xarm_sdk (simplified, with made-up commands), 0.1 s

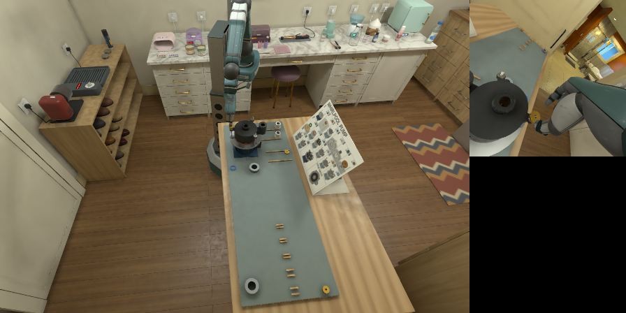R 110 -592 1114, -1 0 -100, 7 -100 0, 23, tips 15 21 125, 15 75 126, 6 44 74. Base. Camera 317 -1447 1921, -14 61 -78, 98 21 0
arm.set_servo_cartesian([110.3, -592.2, 1113.6, -179.9, 0.5, 4.2])
arm.set_gripper_position(207)
arm.move_thumb(15.3, 21.2, 124.5)
arm.move_index(15.3, 75.5, 125.8)
arm.move_middle(6.4, 43.8, 73.8)
base.move(0.0, 0.0, 0.0)

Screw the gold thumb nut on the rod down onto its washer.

arm.set_servo_cartesian([110.4, -592.3, 1099.5, -180.0, -0.1, 3.2])
arm.set_gripper_position(158)
arm.move_thumb(15.3, 27.2, 123.5)
arm.move_index(15.3, 67.5, 124.8)
arm.move_middle(6.4, 43.7, 71.8)
